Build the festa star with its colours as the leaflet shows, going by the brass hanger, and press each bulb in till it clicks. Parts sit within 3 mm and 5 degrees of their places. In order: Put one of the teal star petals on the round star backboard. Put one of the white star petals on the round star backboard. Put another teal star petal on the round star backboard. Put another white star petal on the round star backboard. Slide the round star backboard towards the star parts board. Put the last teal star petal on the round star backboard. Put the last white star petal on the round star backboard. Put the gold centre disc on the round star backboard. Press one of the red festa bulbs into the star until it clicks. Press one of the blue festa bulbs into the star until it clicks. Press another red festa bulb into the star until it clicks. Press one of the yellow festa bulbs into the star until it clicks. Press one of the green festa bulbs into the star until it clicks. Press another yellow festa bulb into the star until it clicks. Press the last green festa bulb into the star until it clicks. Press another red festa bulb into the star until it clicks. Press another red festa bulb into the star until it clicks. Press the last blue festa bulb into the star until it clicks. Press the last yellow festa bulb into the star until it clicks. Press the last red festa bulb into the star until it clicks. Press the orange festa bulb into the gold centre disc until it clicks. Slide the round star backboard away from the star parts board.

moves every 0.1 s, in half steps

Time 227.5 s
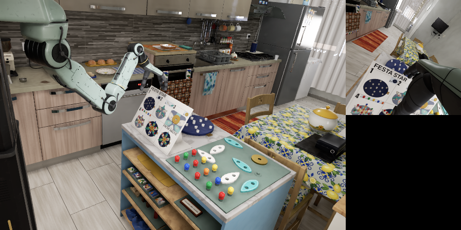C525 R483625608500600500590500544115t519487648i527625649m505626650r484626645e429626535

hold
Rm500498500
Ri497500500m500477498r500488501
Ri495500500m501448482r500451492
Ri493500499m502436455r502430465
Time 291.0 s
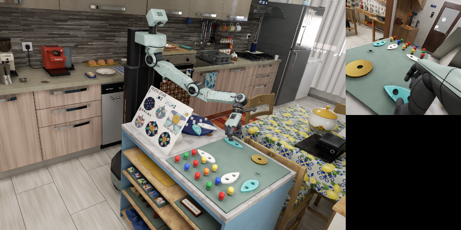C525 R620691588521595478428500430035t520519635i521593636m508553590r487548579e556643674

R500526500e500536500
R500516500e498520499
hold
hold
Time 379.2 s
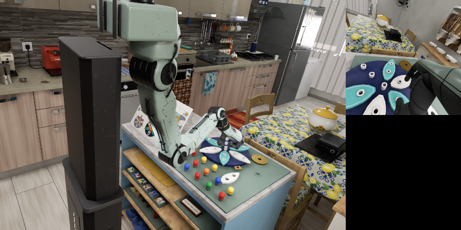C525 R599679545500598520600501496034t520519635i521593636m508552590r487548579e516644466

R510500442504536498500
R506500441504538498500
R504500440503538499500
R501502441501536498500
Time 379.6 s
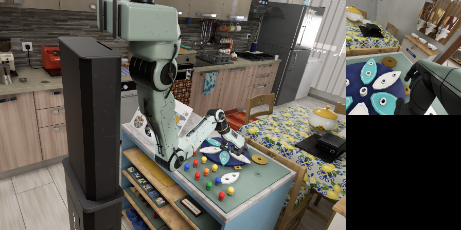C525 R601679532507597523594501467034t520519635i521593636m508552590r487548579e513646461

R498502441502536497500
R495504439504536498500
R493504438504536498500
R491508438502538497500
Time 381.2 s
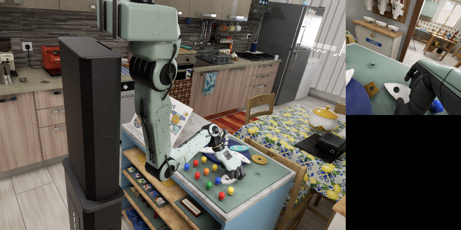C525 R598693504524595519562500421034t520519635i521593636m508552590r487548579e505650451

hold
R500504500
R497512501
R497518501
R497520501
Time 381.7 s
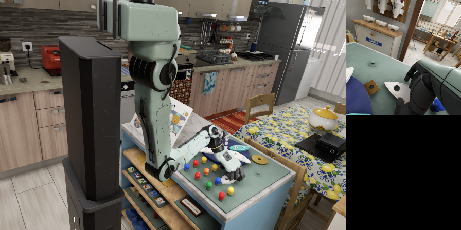C525 R598696504524595519562500421034t520519635i521593636m508552590r487548579e505650450

R500516500
R500510500
R500506500
hold
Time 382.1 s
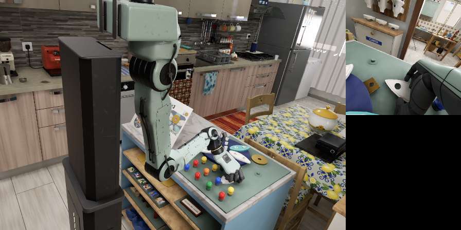C525 R597698504524595519562500421034t520520634i521593636m508552590r487548579e505650450

hold
Rt501501497i501498497
Rt501504494i501495494
Rt501505495
Ri500501500
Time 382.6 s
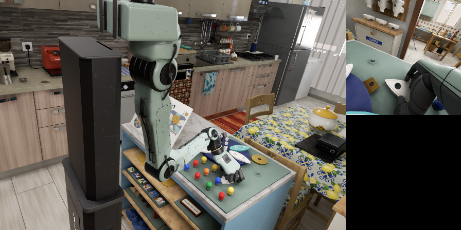C525 R597699504524595519562500421029t522523629i522589631m508552590r487548579e504650450

Rt500501502i500499501m500500499
Rt499501502i500496500m500500497r500501497
R500500500t500502501i501494498m500499496r500500496
R500494500t500502500i501496499m500500496
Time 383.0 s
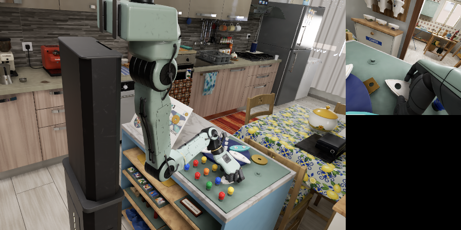C525 R597698504524595519562500421029t521523631i522589632m508552587r487549577e504650450

R500486500t500503499m500500497r500501497
R500478500t500504499i500497499m500501497
R500472500t500505499i500496499m500501497r500501497
R500462500i500495498m500501497
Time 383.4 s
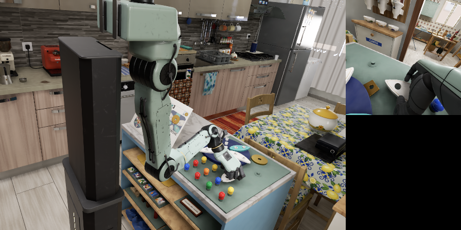C525 R597694504524595519562500421029t521523631i522589632m508553583r487550574e505650450

R502452504t501506498m500501497r500501497
R503446521500496500500t501507498i501494498m500500497
R504446544500490500500i501493498r500501498
R508460570500484500500t500508498m500500498r500500498
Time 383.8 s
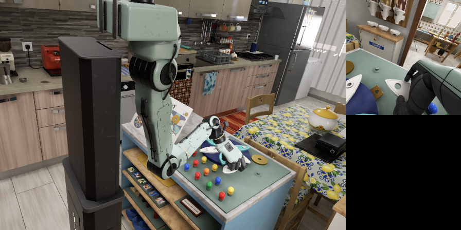C525 R598682509524595520565500424029t522523631i522589631m508553579r487551571e507649454

R512478590499480502500
R514490598499478502500t500509498i501492498m500501498r500501498
R513496600500478500500
R511498599501478498500
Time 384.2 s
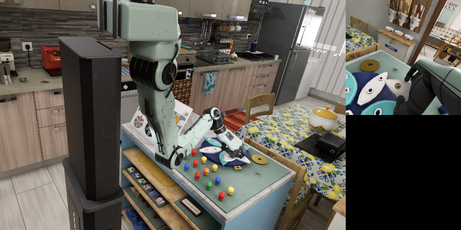C525 R600679530520595523576500435029t522523631i522589631m508554577r487552568e514645466

R511498599501476498500
R513500600503476499500
R513500600503478499500
R513500600502476501500
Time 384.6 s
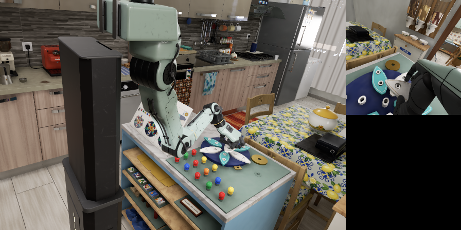C525 R603679553516595526586500449029t522523631i522589631m508554577r487552568e519638478

R513498600502476501500
R511498599503478499500
R510500596501478498500
R512506587501480498500
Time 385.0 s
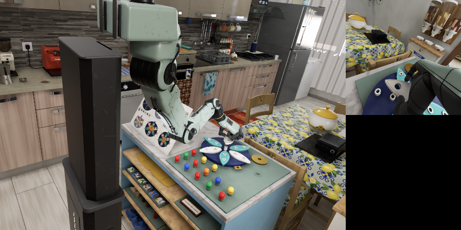C525 R605679575511595528594500465029t522523631i522589631m508554577r487552568e525628492

R509512573503482499500
R506526545503488499500
R504536519
R501532506503498499500
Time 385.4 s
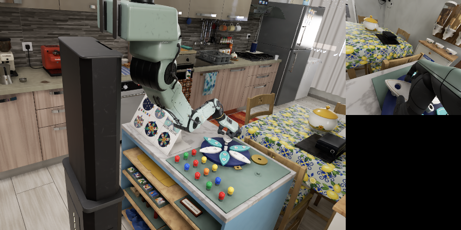C525 R607685586508595529596500474029t522523631i522589631m508554577r487552568e529620500

R500522500
hold
R501504498
hold
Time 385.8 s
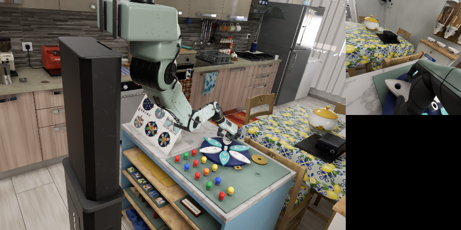C525 R607688587508595530597500474029t522523631i522589631m508554577r487552568e529620500

hold
R500504500
R499508502501502503500
R499508502
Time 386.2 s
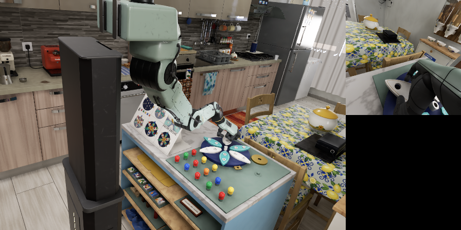C525 R606689587507595530596501473029t522523631i522589631m508554577r487552568e529619501

R500508500500500500500
R500506500
R500506500
hold
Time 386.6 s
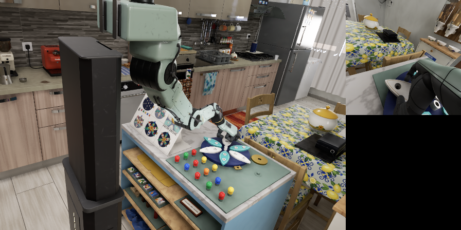C525 R606691587508595530596501474029t522523631i522589631m508554577r487552568e530618501

hold
R500500500
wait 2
R500504500
R500510500
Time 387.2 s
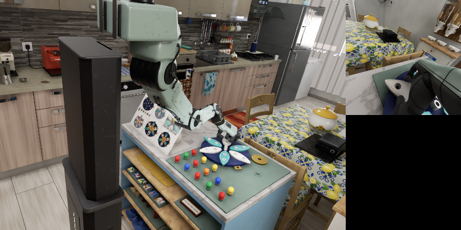C525 R607691587508595530596501474029t522523631i522589631m508554577r487552568e530618501

R500510500
R500506500
R498504499
hold
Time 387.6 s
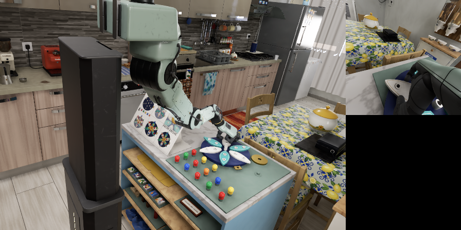C525 R606693587508595530596501474029t522523631i522589631m508554577r487552568e530618502

hold
hold
R500496500t500507498i501494499m500500499
R500494500t500502499i500498499
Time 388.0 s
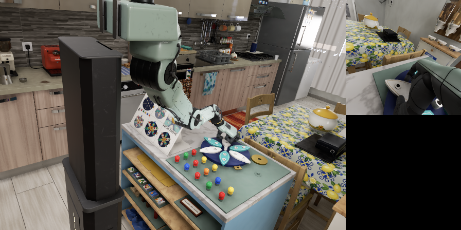C525 R606692587508595530596501474029t521523631i522589632m508554576r487552568e530618501

R501494498t500500501i500500501m500500501
R501494498t500499502i500501502m500500501
R500490500t499499502i499501503
R500484500t498496505i499504505m500499503r500499503
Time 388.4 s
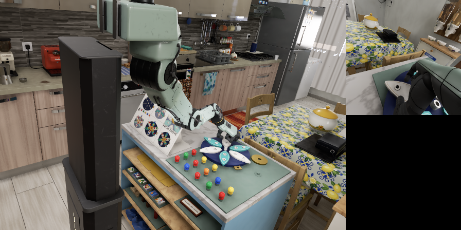C525 R606691587508595530596501474031t521522633i521591634m508554577r487552568e529619501

R500472500t497493510i498505509m500499507r500499506
R505462496498496499500t499492513i499510514m500500507r500499506
R519456486496488499500t502490511i500507511m500500507r500499506
R532456473493480503500t503489506i500509506m500499506r500498505
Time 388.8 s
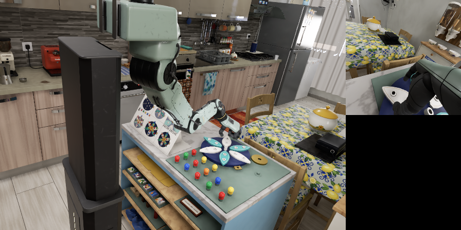C525 R609682585506596528598500480048t520511648i520602649m508553586r487550576e529621498

R547464462491474503500t502490502i500511501r500498504
R554478455490468501500t499490500i500511500r500499503
R557486454488466499500t498493500i500507500
R557490454488466499500
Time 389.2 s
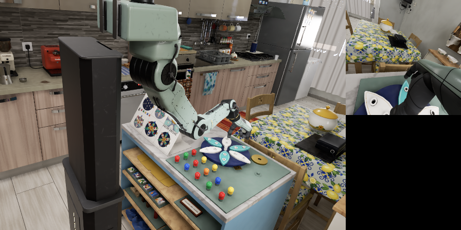C525 R621677575499598520600500504065t520499649i520614650m508552589r487548580e536623491

R556494456488466499500t499498500
R556498453489466498500
R556498453491466496500
R556500453489466495500
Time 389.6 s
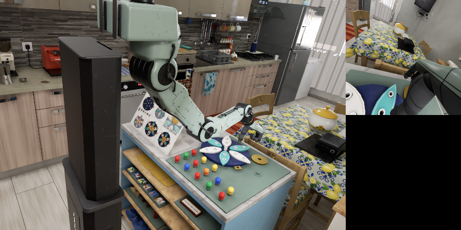C525 R633677564497599511595500531066t519498649i520614650m508552589r487548580e544622486

R556502453489466495500
R553506453491466496500
R548510457492468494500
R542516463492472494500
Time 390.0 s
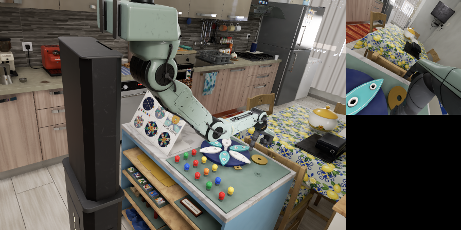C525 R645679554499600503584500554066t519498649i520614650m508552589r487548580e552618481

R533526472494480494500
R522532481498488496500
R509530489498494499500
R501520498
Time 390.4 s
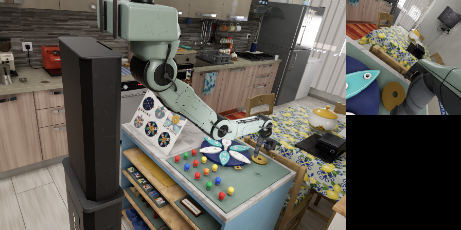C525 R649685550500600500579499561066t519498649i520614650m508552589r487548580e557615480

R498512499
hold
R500500500
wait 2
R500508500e498510499
